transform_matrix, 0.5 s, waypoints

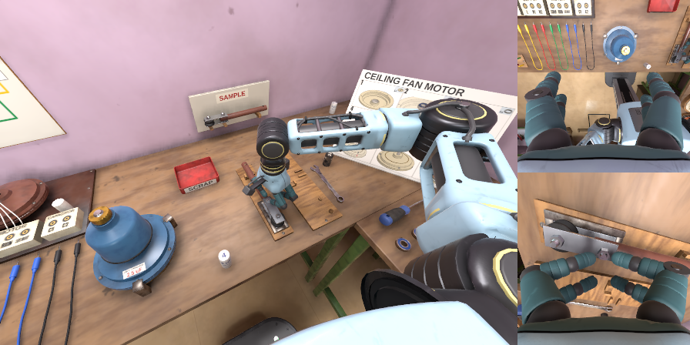R 413 -216 44, 2 -8 -100, 96 28 -1, 17, tips 19 -16 109, 19 17 109, -19 17 109, -19 -16 109. L 412 240 459, 0 0 -100, 0 -100 0, 112, tips 19 66 131, 19 -66 131, -19 -66 131, -19 66 131. Base. Head -25 47. Camera 125 -34 515, 62 -29 -73, -42 -91 0
right matrix: -0.279 0.960 0.016 0.413 0.957 0.280 -0.079 -0.216 -0.080 -0.007 -0.997 0.044; gripper: 0.017; thumb: 0.019 -0.016 0.109; index: 0.019 0.017 0.109; middle: -0.019 0.017 0.109; ring: -0.019 -0.016 0.109
left matrix: 1.000 0.000 -0.002 0.412 0.000 -1.000 0.000 0.240 -0.002 0.000 -1.000 0.459; gripper: 0.112; thumb: 0.019 0.066 0.131; index: 0.019 -0.066 0.131; middle: -0.019 -0.066 0.131; ring: -0.019 0.066 0.131
base: 0.000 0.000 0.000
head: -0.436 0.821

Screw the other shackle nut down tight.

right matrix: -0.992 -0.093 0.082 0.427 -0.093 0.996 0.005 -0.196 -0.082 -0.003 -0.997 0.044; ring: -0.019 -0.016 0.108
left matrix: 1.000 0.000 -0.001 0.412 0.000 -1.000 0.000 0.241 -0.001 0.000 -1.000 0.459
